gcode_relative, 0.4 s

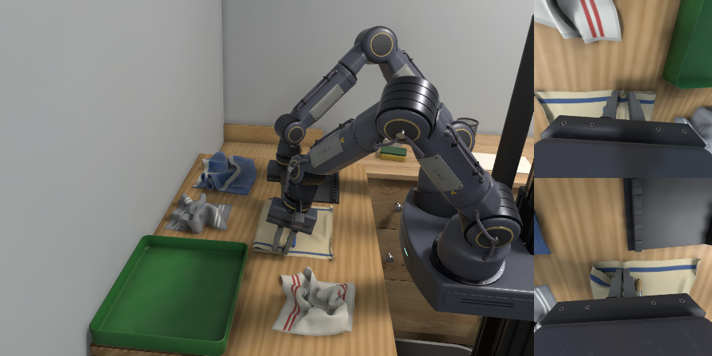R 499 -95 16, 0 0 -100, -100 0 0, 2. L 492 130 18, 24 0 -97, 97 -1 24, 18. Base. Camera 418 1105 706, 10 -88 -46, -99 -13 2

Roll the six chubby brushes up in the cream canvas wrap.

T1 G91 G1 X0.0 Y0.0 Z0.0 A0.0 B0.0 C0.0 S4.8
T2 G91 G1 X0.9 Y4.9 Z-0.2 A0.0 B0.0 C0.0 S17.8
